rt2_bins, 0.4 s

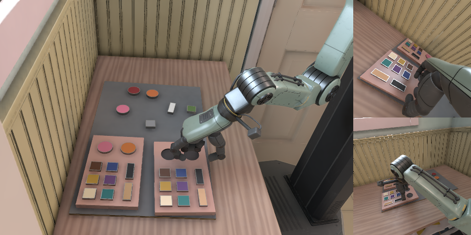R 548 171 58, -9 2 -100, 97 -21 -9, 35, tips 21 22 131, 20 99 135, 8 52 89, -14 49 79. Camera 782 713 706, -21 -73 -65, -97 20 9

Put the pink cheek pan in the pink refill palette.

0 167 65 130 125 124 76 186 128 128 128 129 124 127 128 128 128 128 128 128
